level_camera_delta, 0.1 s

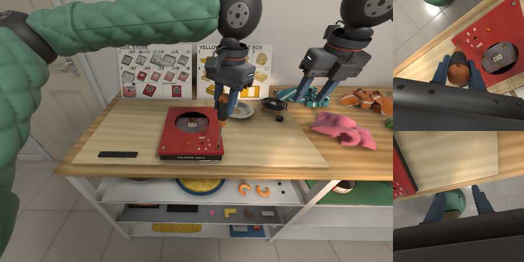R 305 211 378, 0 99 14, 100 0 -2, 50. L 75 237 371, -2 100 -2, -67 1 74, 33. Base. Camera 476, 0 66 75, 100 0 0

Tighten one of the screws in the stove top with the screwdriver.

R500500501 L500493500500479500490 B500500500
